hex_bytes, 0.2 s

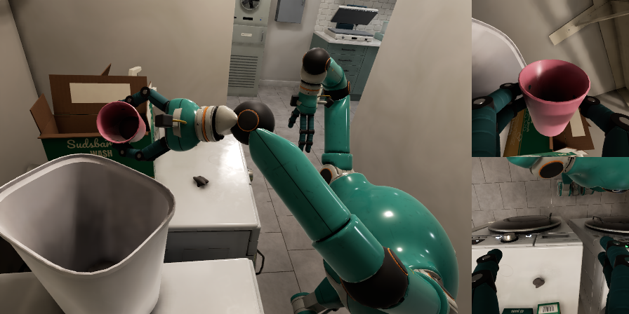R 243 442 795, 0 100 0, 12 0 -99, 126, tips 0 -75 146, 12 74 147, -12 74 147. L -175 268 458, -95 23 21, -7 -81 59, 56, tips 0 39 145, 12 -34 146, -12 -34 146. Camera 702, 6 57 82, 100 -10 0

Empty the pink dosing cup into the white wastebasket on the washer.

8008008008008008000008008008008008008008008008005D394C75078C737C47AC5800800800800800800800800800
